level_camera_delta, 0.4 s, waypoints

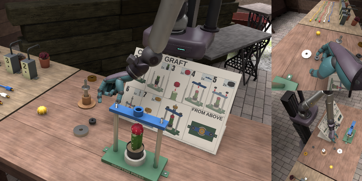R -76 537 778, -23 85 -48, -88 3 47, 33, tips 15 14 124, 15 80 125, 6 44 74, -10 40 66, -21 39 59. Base. Camera 1479, 3 52 85, 100 -5 0

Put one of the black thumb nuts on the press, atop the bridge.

R453556540508526498499t500500500i500500500m500500500l500500500 B500500500
